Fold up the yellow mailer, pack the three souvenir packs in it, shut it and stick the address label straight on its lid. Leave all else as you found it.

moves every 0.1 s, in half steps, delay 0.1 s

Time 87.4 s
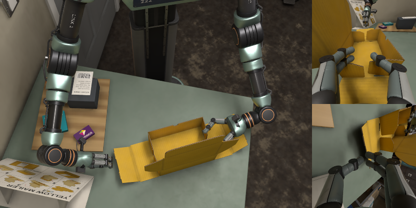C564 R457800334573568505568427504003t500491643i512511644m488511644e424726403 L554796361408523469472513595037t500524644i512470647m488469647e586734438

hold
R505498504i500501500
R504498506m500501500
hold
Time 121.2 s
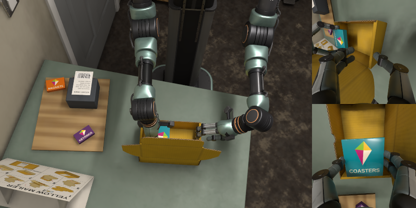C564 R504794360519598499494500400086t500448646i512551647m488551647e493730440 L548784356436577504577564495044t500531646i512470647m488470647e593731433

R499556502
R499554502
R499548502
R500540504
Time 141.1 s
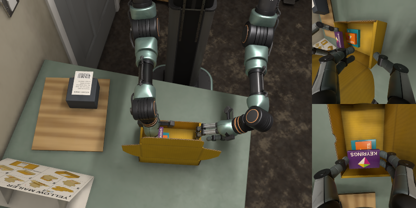C564 R504790360519598499494500400068t500457645i512542647m488542646e493730440 L548784356436577504577564495044t500531646i512470647m488470647e593731433

R501542503
R501544503
R499534502
R499526502
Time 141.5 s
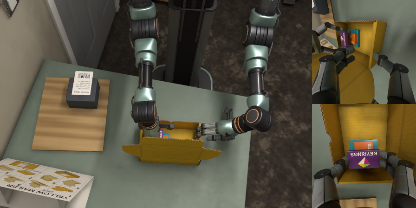C564 R504798360519598499494500400068t500457645i512542647m488542646e492730439 L548784356436577504577564495044t500531646i512470647m488470647e593731433

R499518502t500527495i500478497m500477497
R499508502t500509500i500492500m500492500
R499502502t500499500i500501500m500501500
Rt500498500i500502500m500502500
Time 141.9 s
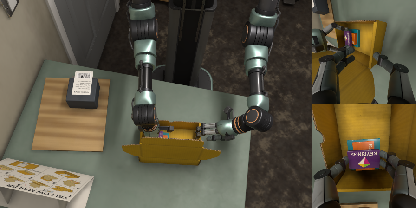C564 R504802360519598499494500400070t500456645i512543647m488543647e492730439 L548784356436577504577564495044t500531646i512470647m488470647e593731433

Rt500497500i500503500m500503500
Rt500497500i500504500m500504500
Rt500496500i500504500m500504500
hold
hold
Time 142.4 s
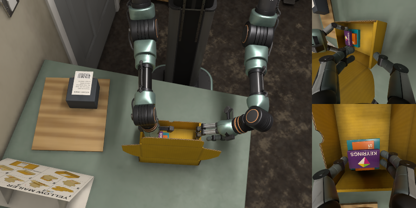C564 R504802360519598499494500400079t500451645i512548647m488548647e492730439 L548784356436577504577564495044t500531646i512470647m488470647e593731433

hold
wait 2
R501460498 L530484490516478502500t500497500i500502500m500502500
R497424497498500499500t500503500i500498500m500498500 L558470480531456504500t500493498i500505499m500505499
R488424504496500494500t500506500m500497500 L565464477535448505500t500496499i500502499m500503499
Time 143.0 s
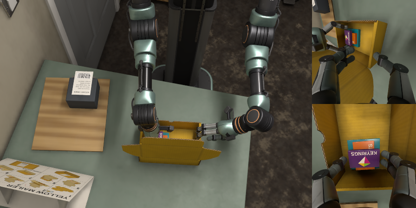C564 R503796359519598499494500400081t500450645i512548647m488548647e493730440 L552782355435576503576565509042t500530646i512471647m488471647e598731432

R477446514496500488500t500505500i500497500 L558464478535450505500t500492498i500507499m500507499
R466456521495502485500t500501500i500499500 L548464478536450506500t500500501i500501500m500501500
R460462518493502484500t500509500i500492500m500492500 L535464477536448506500t500495500i500504500m500504500
R460468514494502483500t500501500i500497500m500497500 L524464477535450503500t500501501i500499501m500500501
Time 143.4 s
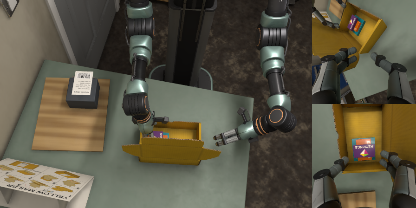C564 R498785362527596495493496400074t500454645i512546647m488546647e485733445 L564775349432573497561559552032t500524645i512475646m488476646e607730431

R459466509494502483500t500503500i500495500m500495500 L520464478535450503500t500501501i500498501m500499501
R460466503494502483500t500503500i500495500m500496500 L514468482533452505500t500502501i500500501m500500501
R460464497492502484500t500505500m500495500 L509470484531456504500t500500501i500502500m500502500
R461464491492502484500i500495500m500495500 L501474487526464504500t500496499m500503499
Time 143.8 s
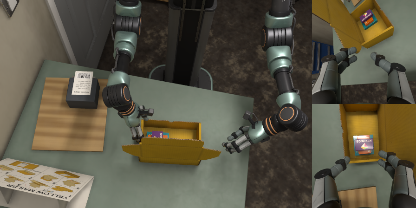C564 R490777362539592489491492401063t500459645i512540647m488540647e472733448 L568768344432572491534543584032t500525646i512475647m488476647e610729429

R461466489493502484500t500505500i500495500m500495500 L494476489523468503500t500498500i500503500m500503500
R461468484493502484500t500505500i500495500m500495500 L489478489521468502500t500495498i500504499m500504499
R464470481493502484500t500505500i500495500m500495500 L487476490520470504500t500499500i500503500m500502500
R468472478494502487500t500505500i500495500m500495500 L487476490520470504500t500496499i500502499m500502499
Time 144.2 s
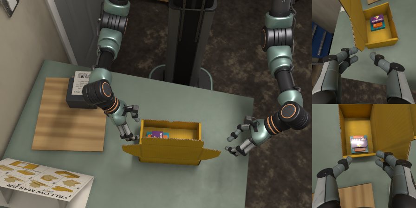C564 R481770359549586484488488401052t500465645i512535647m488534647e460730447 L567763341433573486510527596025t500521645i512479646m488479646e608729428

R470474477494502487500t500505500i500494500m500495500 L489480491521472502500t500492498i500506499m500505499
R473476476496502490500t500505500i500494500m500495500 L493488495513482501500t500499500i500501500m500501500
R474478474496502490500t500505500i500494500m500495500 L498494499t500496499i500504499m500504499
R474478472496502490500t500505500i500494500m500495500 Lt500505502i500498501m500498501
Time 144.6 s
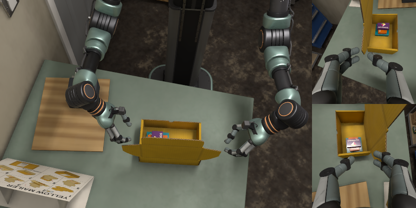C564 R475765353556580480486486402040t500471645i512528647m488529647e454726442 L564760339434574484494516599017t500517644i512482646m488482646e606728428

R476478473495502491500t500505500i500494500m500495500
R476478473495500491500t500505500i500494500m500495500 Lm500497501
R478480474495500491500t500504500m500495500
R487486484496502494500t500507498i500494498m500495499
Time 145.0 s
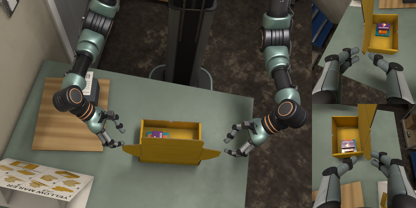C564 R470760347562575477484484403028t500477645i512522647m488523647e450721437 L564760339434574484494516599023t500520645i512481646m488481646e606728428

Rt500501500i500499500m500498500
R501498503500500500500m500499500
hold
hold
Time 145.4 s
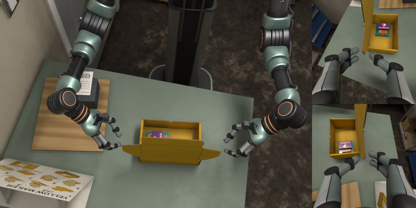C564 R469759345563574476483483403024t500479645i512520647m488520646e450721436 L564760339434574484494516599023t500521646i512481646m488480646e606728428

hold
hold
R512510498t500501500m500499500 L487510499
R525524493503500499500i500499500m500499500 L477524497501500503500t500499500
R530530490t500504499i500496499m500497499 L473530493503500503500t500496499i500503500m500502500
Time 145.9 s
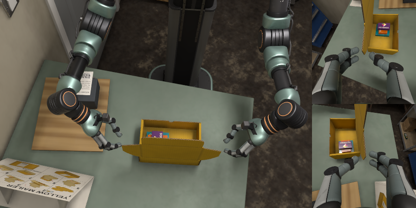C564 R470761344563574477483484403024t500479645i512520647m488520646e452721435 L562761339434573484494516599023t500521646i512481646m488480646e604728427

R528528490503500499500t500502500i500498500m500498500 L473530491504500502500t500499500i500501500
R528528490503500499500t500504499i500497499m500497499 L474528494t500496499i500503500m500503500
R525526493503500499500t500499500i500501500m500501500 L476526497502500501500t500501500i500500501m500501500
R517514496i500501500m500500501 L483514500i500500501
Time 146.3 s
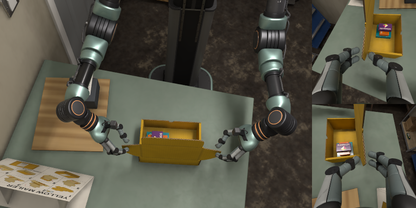C564 R476768342565573479483487402018t500482645i512517646m488517646e457721432 L557769337433573486494513599018t500518645i512482646m488482646e600727425

R504502500m500501501 L497502501i500499500
hold
Rt500503501i500496500m500496500 Lt500497500i500506499m500503500
Rm500495500 Lt500496500m500504500
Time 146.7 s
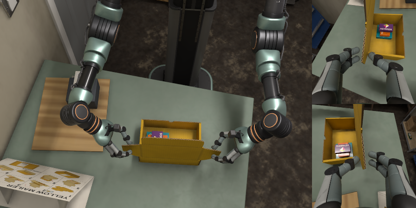C564 R477770341565573479483487402020t500480645i512518646m488518647e458721431 L555770337433573486494513599020t500519645i512482647m488483646e600727425

R501498503t500504500i500495500m500495500 Lt500496500i500505500m500504500
Rt500505500i500495500m500495500 Lt500496500i500505500m500504500
Rt500505500i500495500m500495500 Lt500496500i500505500m500504500
Rt500505500i500495500m500495500 Lt500496500i500505500m500504500
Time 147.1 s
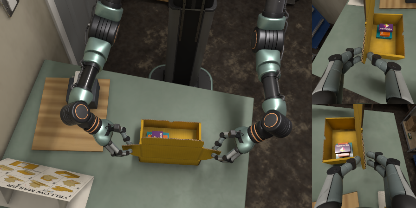C564 R477770341565573479483487402010t500485645i512512647m488513647e458721431 L555770337433573486494513599010t500514645i512488647m488487646e600727425

Rt500505500i500495500m500494500 Lt500496500i500505500m500504500
Rt500505500i500495500m500494500 Lt500496500i500505500m500504500
Rt500501500i500495500 Lt500496500i500501500m500504500
Rt500505497i500497498m500496497 Lt500501500m500505500
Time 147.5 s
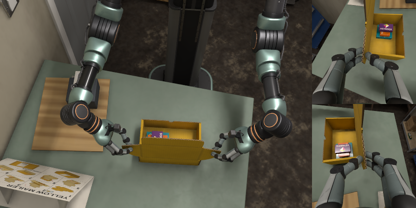C564 R477770341565573479483487402001t500490646i512508647m488507647e458721431 L555770337433573486494513599001t500510645i512492647m488491646e600727425

Rt500511494i500493496m500492495 Lt500498499i500504498m500501499
Rt500517491i500490494m500489494 Lt500492496i500509496m500505497
Lt500485493i500513494m500509495
Rt500515493 Lt500484492i500513494m500510495
R503496503500502500500 L502498505500498500500
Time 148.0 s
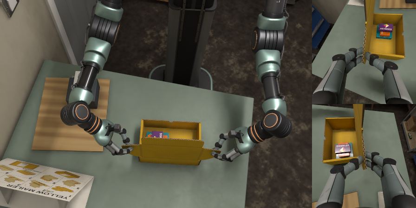C564 R477770341565573479483487402000t500491645i512506646m488506646e458721431 L555770337433573486494513599000t500509645i512494646m488493646e600727425

R513496505504510502500 L508496512505486498500t500486493
R524496510508520501500 L517496518508472497500
R530494512510524502500 L519496523510466497500
R532494511512526503500 L520496525512466498500
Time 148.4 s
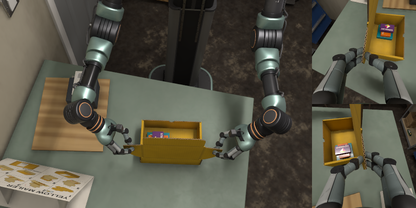C564 R480770342562575476474491404000t500492645i512506646m488507646e460725436 L558770339437575480480509598000t500508644i512494646m488493646e600730431

R533496509512526503500 L519496523512464496500
R536498508512526503500t500513493m500487494 L516498519512464496500
R536498508512526503500 L511498520512466498500i500511495m500513494
R536496508513524501500 L511498520513466499500
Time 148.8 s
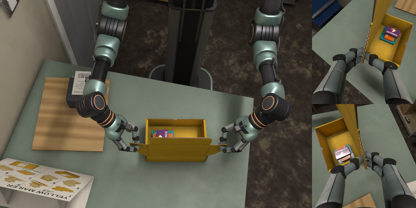C564 R486770343554579471456498410000t500492644i512506645m488508647e466729440 L563770343445579472456502590000t500508644i512495646m488491646e600734440

R538496507515524500500 L508496518515466500500
R540498508516524498500 L506496517516468502500
R541496506516524498500 L505498515516468504500
R541498506516524498500 L505498515516468502500
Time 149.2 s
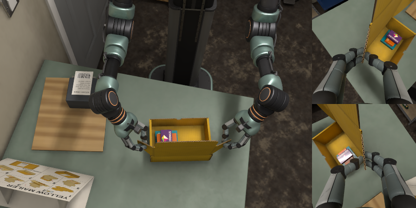C564 R492769345548582470440507420000t500492644i512507645m488507646e473730441 L566769346453582468435492576000t500508644i512495646m488492646e598735444

R539498505518524499500 L505500515516468502500
R539500505518524499500 L505500515518468503500
R539500505517522496500 L506500513517468505500i500510496
R541500506519522495500 L506500511519468508500
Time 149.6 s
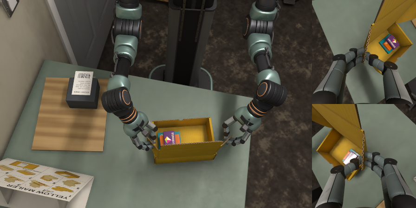C564 R499769345544585472426516434000t500492644i512508645m488506646e480731440 L568769349459585467419483556000t500508644i512495645m488491646e597736446

R540500503520522493500 L507502509520470510500
R540502501520520493500 L508502507520470510500
R540502501520520493500 L506502507517470511500
R538502502519520490500 L504504506517470511500i500508498m500514494
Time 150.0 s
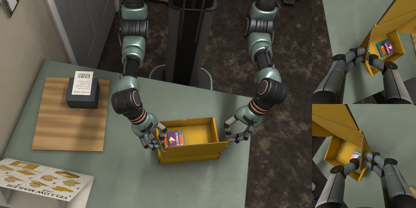C564 R506769345543587476418527450000t500491645i512507644m488506646e486729437 L569769351461587469410472534000t500509645i512496645m488492646e598736446

R535504503519524490500 L501504507519468512500
R533504505519526490500 L498504506516468513500
R531504504519526490500 L494506504514468512500
R527504507515526489500t500515493i500491498 L491506505513470512500
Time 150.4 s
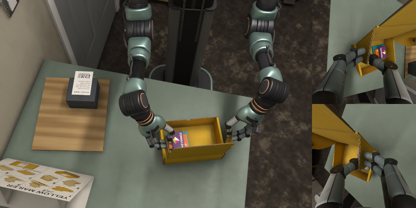C564 R512769345544587478412537471000t500490645i512507644m488506646e490729437 L570769351461586469408461508000t500510645i512496645m488492646e598736447

R521510517506520490500 L490512513504476510500
R517518528497512490500 L489520526495484507500t500484492i500506498
R512526539489504491500 L492528536486492503500
R509532542482500491500 L493534538481498503500
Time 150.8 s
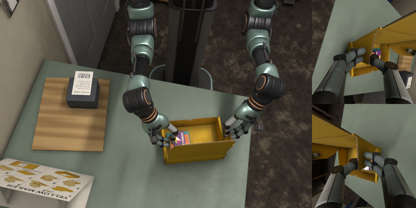C564 R514770348545584471411542484001t500490645i512508645m488507646e491733446 L568770355461584461410456494000t500511645i512496646m488492646e595738457

R508540540481498492500 L496540537480502501500
R505544535483496493500 L497542533480502501500
R504548532483492493500 L497546529481504499500
R504548527484490496500 L498546527484506498500
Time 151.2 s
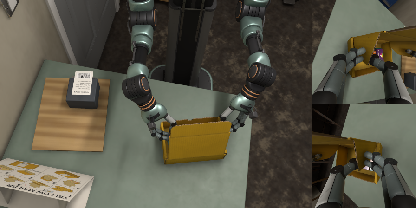C564 R513775356548577458412542476001t500490645i512508645m488507646e490737460 L567776363462576448410457502000t500511645i512496646m488492646e593738473

R501550524485488500500 L501546524484508496500
R497548523483488504500 L502546522485512494500
R495548522483486506500 L501546520485514490500
R495546517484486508500 L502542516486514488500
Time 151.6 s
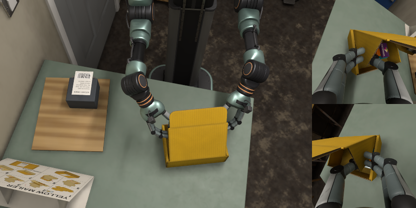C564 R513784361550571451414536465000t500490645i512507645m488507646e488739469 L568784367462571441408463514000t500511645i512495646m488493646e593737482

R495534511491488507500 L500528511493510491500
L500512504499504497500
Lt500483491m500510494
L502504501
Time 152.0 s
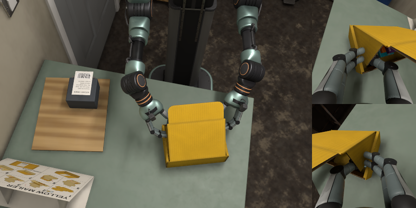C564 R512788362550569448415530457000t500490645i512507645m488506646e488739471 L568789369464570438407469520000t500511646i512495646m488494646e593737483

R500500500500500500500 L500500500500500500500
hold
Lt500482491m500509496
hold
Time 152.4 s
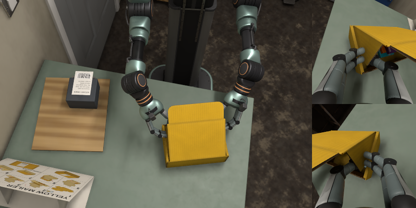C564 R512788362549569447414529458000t500490645i512507645m488506646e488739472 L568789369464569437407470520000t500511645i512495646m488495645e592737484

R500498500500500500500t500517492i500492498 L500498500500500500500
hold
hold
hold
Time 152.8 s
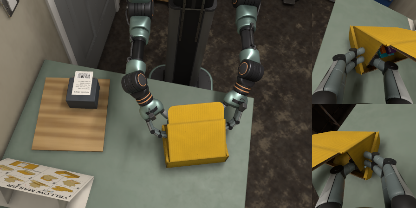C564 R512788362549569447414529458000t500490646i512507646m488507646e488739472 L568788369465569437407470519000t500511645i512494646m488494645e592737484

Rt500516492m500489495 Lt500483492i500507498m500508497
Rt500508497i500496499m500495498 Lt500492496i500503499m500504498
Rt500499500i500501500m500501500 Lt500501500i500500501m500500499
Rt500498500i500502500m500502500 Lt500502500i500498500m500498500
Rt500498500i500503500m500503500 Lt500502500i500497500m500497500
Rt500497499i500504500m500504500 L499500502t500503500i500496500m500496501
Rt500495499i500507500m500507500 Lt500505500i500491500m500494501
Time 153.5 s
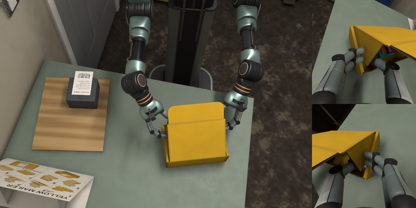C564 R512788362549569447414529458006t500487646i512509646m488509646e488739472 L568789369464569437407470520005t500514646i512492646m488492645e592737484

R501498503 Lt500503500i500492500m500494501
Rt500498500i500505501 Li500493500m500495501
Li500497501m500496501
Rt500499501i500503501m500503501
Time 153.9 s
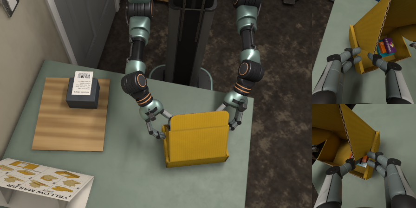C564 R512788362549569447414529458015t500483645i512515646m488515646e488739472 L568789369464569438407470520016t500517646i512484646m488486646e592737484

R498490514504498500500t500498500i500503500m500504500 L500488515504502502500t500503499i500498500m500496500
R497476535504496500500t500499500i500501500m500502500 L500470537t500500499i500500499m500499500
R475468540503498499500t500498500i500502500m500503500 L520462541500504500500t500505500i500496500m500495500
R447464524503502497500t500499500i500501500m500501500 L553466530498508499500t500501500i500498500m500498500
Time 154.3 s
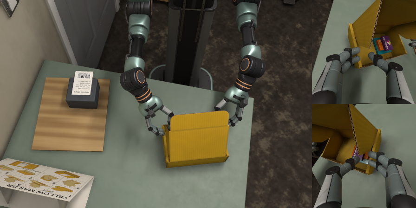C564 R510784367550570450415531457019t500481645i512518647m488518646e486739476 L569784374463570439407469521019t500519645i512483646m488483646e594736489

R445460508513510490500t500498500i500502500m500502500 L555478514498516499500t500506500i500494500m500494500
R467456495528520479500t500499500i500501500m500501500 L532494496497526497500t500501500i500499500m500499500
R488456493537528474500t500498500i500502500m500501500 L512504486495534496500t500506500i500494500m500494500
R497460497537530472500t500499500i500501500 L502508486495536496500t500501500i500499500m500498500
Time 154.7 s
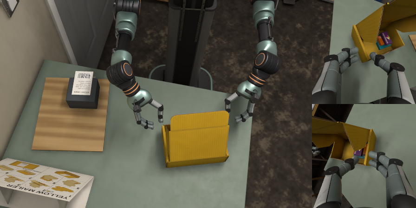C564 R502775368553572455415548476022t500480646i512519647m488519647e475738473 L577782375454570445412472538027t500523645i512479647m488479647e611736486

R500456500538532470500t500499500i500501500m500501500 L500506489493538495500t500507500i500493500m500493500
R499456502540530471500 L499504493493536495500t500502500i500499500m500499500
R501458503541530469500t500499500i500501500m500501500 L499504493495536496500t500507500i500493500m500493500
R501458498539530468500 L500506489495536496500t500501500i500499500m500499500
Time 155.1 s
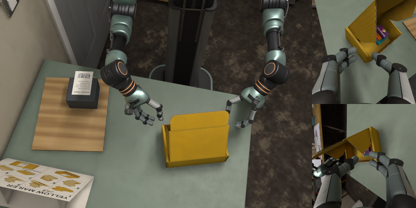C564 R502766368560572464427567513024t500479646i512520647m488520647e470738467 L576783373443570457425477562037t500528645i512474647m488474647e618737477

R501458498538530470500t500499500i500501500m500501500 L499508487495536496500t500506500i500493500m500493500
R500458500540530471500 L498508488495536496500t500501500i500499500m500499500
R500458500540530471500t500499500i500501500m500501500 L499506491493536495500t500507500i500493500m500493500
R500458500540530471500 L499504491494536493500t500501500i500499500m500499500
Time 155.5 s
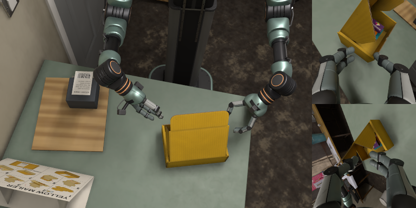C564 R502757367568567470450572548026t500478646i512521647m488521647e465736462 L576785370435570470444482581045t500532645i512470647m488469647e620737467

R500458500540532471500t500499500i500501500m500501500 L497504490496536494500t500507500i500493500m500493500
R502458501539532468500 L498506488495536496500t500501500i500499500m500499500
R512460503538528470500t500499500i500501500m500501500 L498506488493536495500t500507500i500492500m500493500
R528464505535526473500 L498506488493536495500i500494500
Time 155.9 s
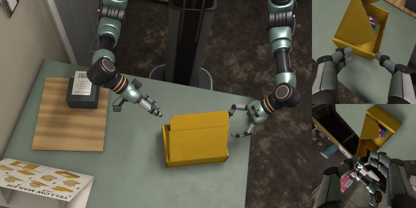C564 R503748367575560473479561577028t500477646i512522647m488522647e461734460 L576787368432572486468488594054t500537645i512465647m488465647e618736455

R552474506525520482500i500501500m500501500 L499504493497526497500m500495500
R572486510 L501500498499512497500
R561494510503502499500
R529496508
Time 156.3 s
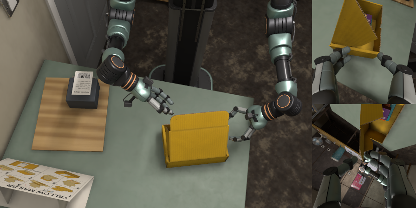C564 R516745368577557472491553584029t500476646i512523647m488523647e473737460 L575788367432573493479490597063t500541645i512460647m488461647e617736450

hold
R496500500
hold
hold
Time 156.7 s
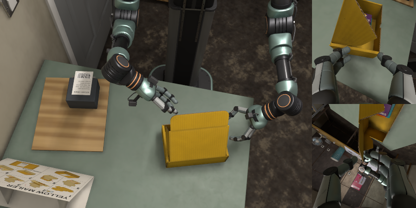C564 R516745368577557472491553585029t500476646i512523647m488523647e474737460 L575788367432573493479490597064t500541645i512460647m488461647e617736450

hold
R503498503
R503498503
hold
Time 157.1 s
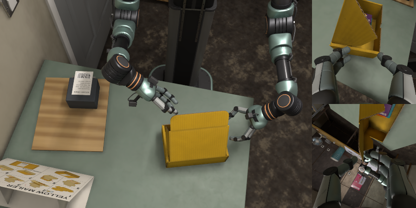C564 R517745368577557472491553584029t500476646i512523647m488523647e475737460 L575788367432573493479490597064t500541645i512460647m488461647e617736450

hold
R503500499t500501500i500499500m500499500 L497500501
R518508488502498501500 L489512500
R535516477504498500500 L483524500
R543522479t500505499i500496499m500496499 L483528500500498500500
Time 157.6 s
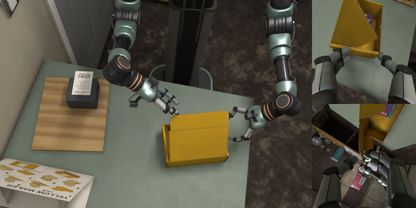C564 R519746366578557474490552585028t500477646i512522647m488522647e480737457 L574790367432573493479490597064t500541645i512460647m488460647e615736449

R541526484t500504500i500496500m500496500 L487526499
R539526488t500503499i500497499m500497499 L492524503
R535524493t500508497i500493498m500494498 L496518505
R521516496t500502500i500498500m500499500 L498516506
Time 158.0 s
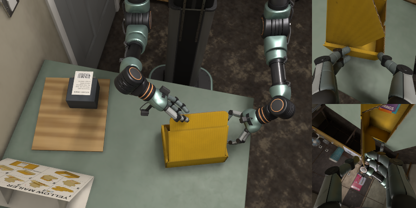C564 R528752362578557474490551585020t500481645i512519646m488519646e489736455 L572794366432573492478490597064t500541645i512460646m488460647e613736448

Rt500506498i500496499m500496499 L498516506
R499500497t500496502i500502501m500502501 L498516506
Rt500501501i500498501m500498501
Rt500501502i500498501m500498501 Lt500499501
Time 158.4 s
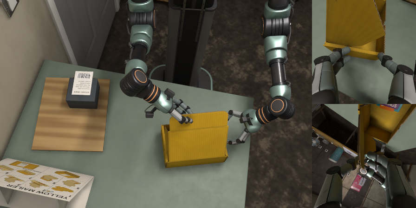C564 R530753362578557474491551585015t500484644i512516646m488516646e490736455 L572794366431572492479490597064t500542645i512461646m488460647e613736448

Rt500503501i500496501m500496501 Li500498501
Rt500504500i500495500m500495500
Rt500505500i500495500m500495500
Rt500505500i500494500m500495500
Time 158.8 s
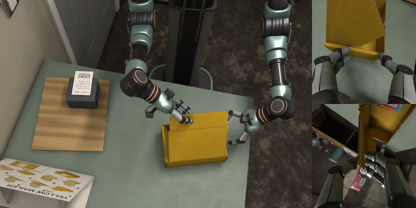C564 R530753362578557474491551585008t500487646i512512647m488513647e490736455 L572794366431572492479490597064t500542645i512461646m488460647e613736448

Rt500499500i500495500m500495500 Li500498501
Rt500498500i500495500m500495500
R497500501497500501500t500502499i500499499m500499499
R497504507486500498500t500509497i500496498m500496498 Lt500498501i500497502
